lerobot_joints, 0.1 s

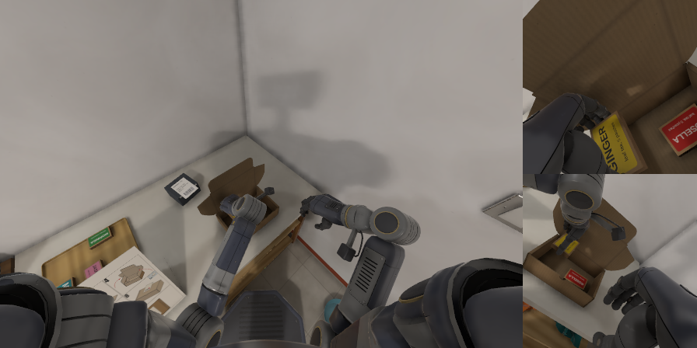R joints 68 -9 -43 133 37 -101 -51, 348 -169 253, 13 11 -99, 75 64 17, 39, tips 15 20 125, 21 73 126, 4 74 126, -13 74 122, -27 76 109. L joints -74 15 46 93 -46 -87 62, 443 84 131, 1 2 -100, -77 -64 -1, 81, tips 15 2 125, 20 -94 126, 4 -93 125, -12 -93 122, -27 -90 109. Torso joints 719. Base. Camera 109 -3 775, 64 -2 -77, -3 -100 0
{"right_j1.pos": 68.0, "right_j2.pos": -9.2, "right_j3.pos": -43.2, "right_j4.pos": 133.0, "right_j5.pos": 36.6, "right_j6.pos": -101.3, "right_j7.pos": -51.2, "right_grip.pos": 40, "right_thumb_x.pos": 14.8, "right_thumb_y.pos": 20.0, "right_thumb_z.pos": 124.6, "right_index_x.pos": 21.0, "right_index_y.pos": 73.4, "right_index_z.pos": 125.7, "right_middle_x.pos": 4.4, "right_middle_y.pos": 73.8, "right_middle_z.pos": 125.7, "right_ring_x.pos": -12.7, "right_ring_y.pos": 73.8, "right_ring_z.pos": 121.6, "right_little_x.pos": -27.4, "right_little_y.pos": 75.8, "right_little_z.pos": 109.2, "left_j1.pos": -74.1, "left_j2.pos": 15.3, "left_j3.pos": 46.3, "left_j4.pos": 93.5, "left_j5.pos": -45.6, "left_j6.pos": -87.2, "left_j7.pos": 62.3, "left_grip.pos": 84, "left_thumb_x.pos": 15.3, "left_thumb_y.pos": 1.8, "left_thumb_z.pos": 125.0, "left_index_x.pos": 20.2, "left_index_y.pos": -94.0, "left_index_z.pos": 126.4, "left_middle_x.pos": 4.4, "left_middle_y.pos": -93.4, "left_middle_z.pos": 125.5, "left_ring_x.pos": -12.4, "left_ring_y.pos": -93.1, "left_ring_z.pos": 121.5, "left_little_x.pos": -27.0, "left_little_y.pos": -89.9, "left_little_z.pos": 108.9, "t1.pos": 719.0, "forward.pos": 0.0, "left.pos": 0.0, "turn_left.pos": 0.0}

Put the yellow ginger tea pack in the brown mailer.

{"right_j1.pos": 68.0, "right_j2.pos": -9.3, "right_j3.pos": -43.2, "right_j4.pos": 133.2, "right_j5.pos": 36.6, "right_j6.pos": -101.4, "right_j7.pos": -51.2, "right_grip.pos": 40, "right_thumb_x.pos": 14.9, "right_thumb_y.pos": 20.1, "right_thumb_z.pos": 124.6, "right_index_x.pos": 20.9, "right_index_y.pos": 73.4, "right_index_z.pos": 125.9, "right_middle_x.pos": 4.4, "right_middle_y.pos": 73.7, "right_middle_z.pos": 125.8, "right_ring_x.pos": -12.6, "right_ring_y.pos": 74.2, "right_ring_z.pos": 121.6, "right_little_x.pos": -27.4, "right_little_y.pos": 75.8, "right_little_z.pos": 109.2, "left_j1.pos": -72.1, "left_j2.pos": 17.4, "left_j3.pos": 46.0, "left_j4.pos": 90.4, "left_j5.pos": -46.0, "left_j6.pos": -85.2, "left_j7.pos": 62.2, "left_grip.pos": 68, "left_thumb_x.pos": 14.9, "left_thumb_y.pos": -7.1, "left_thumb_z.pos": 126.0, "left_index_x.pos": 19.8, "left_index_y.pos": -90.7, "left_index_z.pos": 126.8, "left_middle_x.pos": 4.6, "left_middle_y.pos": -88.5, "left_middle_z.pos": 125.3, "left_ring_x.pos": -12.4, "left_ring_y.pos": -90.9, "left_ring_z.pos": 121.6, "left_little_x.pos": -27.5, "left_little_y.pos": -91.5, "left_little_z.pos": 108.1, "t1.pos": 718.6, "forward.pos": 0.0, "left.pos": 0.0, "turn_left.pos": 0.0}
